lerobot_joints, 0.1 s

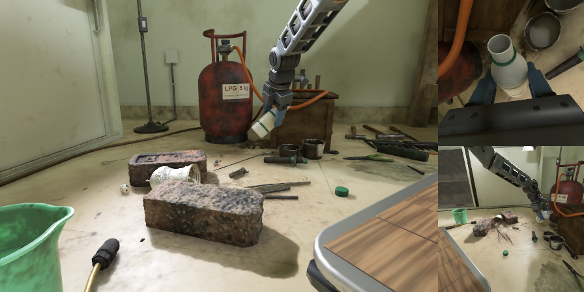R joints -2 25 33 38 -24 -30 -100, 884 -159 149, 44 -24 -86, -89 1 -46, 54. Torso joints 23. Camera 242 448 291, 83 -49 -27, -52 -85 -2
{"j1.pos": -2.2, "j2.pos": 25.2, "j3.pos": 32.7, "j4.pos": 37.7, "j5.pos": -23.9, "j6.pos": -30.3, "j7.pos": -99.8, "grip.pos": 57, "t1.pos": 23.3}

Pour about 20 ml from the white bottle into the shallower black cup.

{"j1.pos": -1.3, "j2.pos": 25.8, "j3.pos": 32.8, "j4.pos": 36.4, "j5.pos": -22.1, "j6.pos": -29.6, "j7.pos": -101.0, "grip.pos": 51, "t1.pos": 23.4}
